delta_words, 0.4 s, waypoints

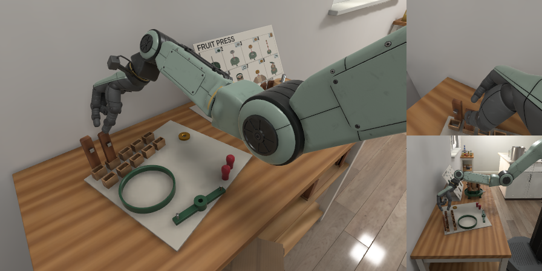R -280 355 513, -32 86 -39, -76 1 65, 11, tips 19 35 149, 21 77 150, 7 53 90, -13 48 80. Base. Camera 518, -1 61 79, 100 1 0

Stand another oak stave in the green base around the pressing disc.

R right 1 down 26 near 1 close 6t500507500i501494500m500500500r500500499 B500500500
